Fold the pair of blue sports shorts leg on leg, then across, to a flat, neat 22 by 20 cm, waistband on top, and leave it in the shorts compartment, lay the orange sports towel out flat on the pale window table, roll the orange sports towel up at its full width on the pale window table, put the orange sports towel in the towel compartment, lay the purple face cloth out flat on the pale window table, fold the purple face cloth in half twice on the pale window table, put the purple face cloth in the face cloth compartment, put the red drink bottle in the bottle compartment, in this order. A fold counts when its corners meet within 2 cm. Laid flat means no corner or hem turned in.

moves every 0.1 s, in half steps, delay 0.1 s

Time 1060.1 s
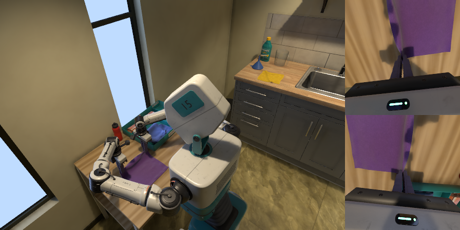C538 R435770496498600502425497566004e510691505 L402770455498600501574503433006e410686381

R520476486505500505500 L520476484503500505500
R520478484505500505500 L520476484503500505500
R521480482505500505500 L521480482505500505500
R523482481505500505500 L523482481505500505500
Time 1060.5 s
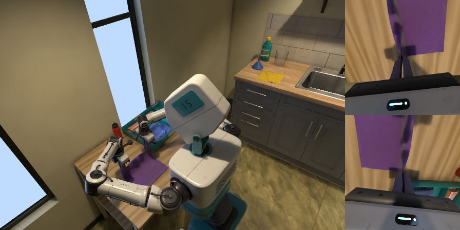C538 R439765492493600506425491566004e515686508 L406765452493600505574508433006e409681375

R523484481505500505500 L523484481505500505500
R523486481505500505500 L525486481505500505500
R525488481505500505500 L523488481505500505500
R525490479505500505500 L525490479505500505500
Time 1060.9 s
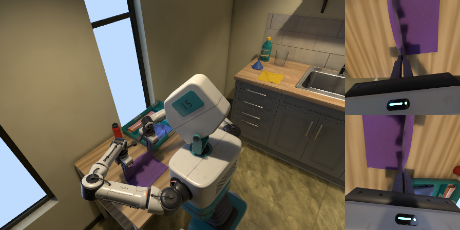C538 R444761488489599510426485565004e520682511 L411761447489599509574515434006e408679368

R525494479505500505500 L526494477503500505500
R525496479505500505500 L525496479503500505500e501488480
R526500477503500505500 L527500480505500505500e501490480
R526502477505500505500 L528504478505500505500e500496482
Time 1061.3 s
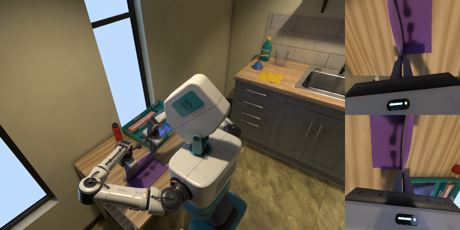C538 R450759483484598514427479565004e524679513 L416759443485598513573520435006e408676363

R527504480505500505500 L525504479503500503500e500498484
R525506479505500505500 L525506479503500503500
R525510479505500505500 L525508479505500505500
R525512479505500503500 L525510479505500505500
